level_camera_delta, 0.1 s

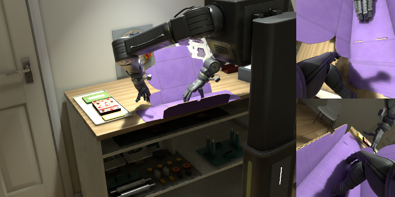R 190 744 1639, -2 100 0, -95 -2 -31, 77, tips 13 -6 104, 17 84 105, 5 83 105, -11 84 102, -24 83 88. L -73 714 1598, -15 93 -34, -39 -37 -84, 81, tips 13 31 89, 17 -110 89, 4 -111 91, -11 -111 88, -26 -105 70. Base. Camera 1597, -3 40 92, 100 7 0

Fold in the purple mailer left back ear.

R501507502500501498498t499501500i500500500m497500502r500500500l500500500 L512507475505517498500t500500500i500499500m500500501r500500501l500500501 B500500500
